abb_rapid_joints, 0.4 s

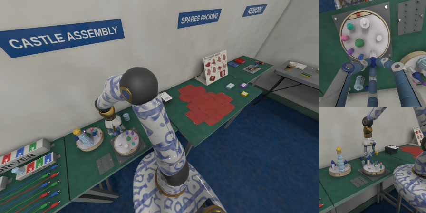R joints -4 22 16 113 -8 46 -24, 451 126 121, 0 0 -100, 65 76 0, 13, tips 0 -13 148, 14 8 147, -12 7 148. Torso joints 515. Base. Camera 5 106 739, 56 -39 -73, -57 -82 0
MoveAbsJ [-4.3,22.2,16.1,113.5,-8.3,45.7,-24.5], vmax, fine, tool0;
g_MoveTo 13.1;
Set_thumb [0.0,-13.3,147.8];
Set_index [13.6,8.0,147.4];
Set_middle [-12.5,7.4,147.7];
Set_torso [515.1];
Set_base [0.0,0.0,0.0];

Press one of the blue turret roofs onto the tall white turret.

MoveAbsJ [-4.4,22.7,16.0,113.6,-8.5,45.0,-24.3], vmax, fine, tool0;
g_MoveTo 0.0;
Set_thumb [0.0,-5.5,143.8];
Set_index [5.3,2.9,142.7];
Set_middle [-3.5,2.4,142.9];
Set_base [-0.1,0.0,0.0];
